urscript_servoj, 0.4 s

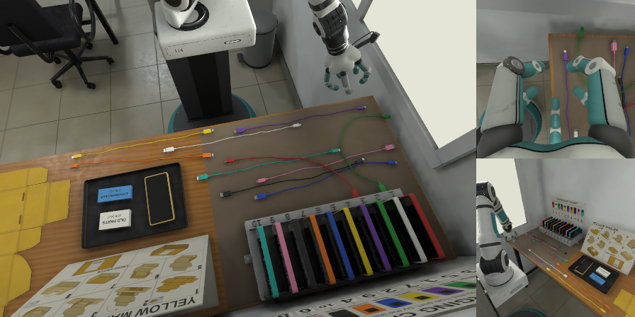R joints -56 24 120 -127 -9 -120, 360 497 931, 19 49 -85, 61 -74 -29, 67, tips 0 -41 147, 40 -13 147, 25 34 147, -25 33 147, -40 -13 147. Torso joints 675. Base. Camera 843 25 1599, -38 6 -92, 20 98 -2
servoj([-0.9740, 0.4177, 2.0897, -2.2221, -0.1515, -2.0912])
rq_move(147)
set_thumb([0.000, -0.041, 0.147])
set_index([0.040, -0.013, 0.147])
set_middle([0.025, 0.034, 0.147])
set_ring([-0.025, 0.033, 0.147])
set_little([-0.040, -0.013, 0.147])
set_torso([0.675])
set_base([0.000, 0.000, 0.0000])

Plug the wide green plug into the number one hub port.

servoj([-0.9135, 0.4697, 1.9589, -2.4701, -0.4280, -2.1121])
set_middle([0.024, 0.033, 0.146])
set_ring([-0.024, 0.033, 0.147])
set_base([0.000, 0.000, -0.0001])
